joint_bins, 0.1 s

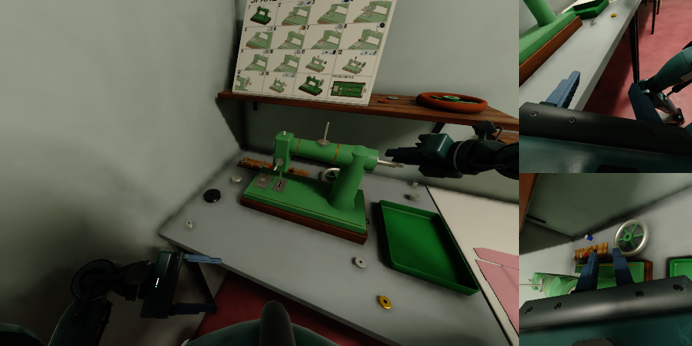R joints 35 73 -21 111 -103 48 47, 550 -333 1011, 80 36 -48, 1 -81 -59, 23. L joints -21 13 14 134 -92 91 -94, 272 121 833, 15 -93 -33, -88 2 -47, 76. Torso joints 310. Base. Head 4 36. Camera 116 6 1253, 80 6 -59, 7 -100 0

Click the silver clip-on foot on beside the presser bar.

122 128 126 119 127 119 116 53 128 128 128 128 128 128 128 176 128 128 128 128 128 128
